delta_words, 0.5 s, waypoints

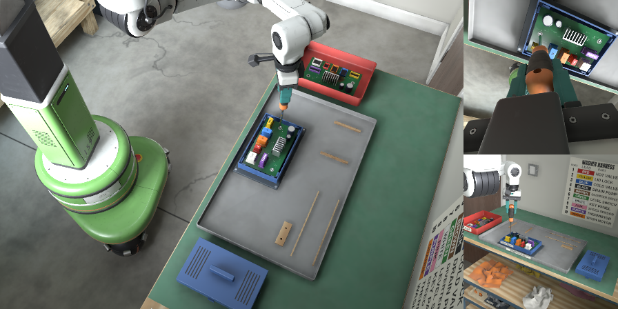R 143 979 778, 4 100 1, 9 0 -100, 31. Base. Camera 1187, -1 86 51, 100 1 0

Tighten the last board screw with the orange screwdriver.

R right 3 near 3 ccw 60 close 31 B500500500
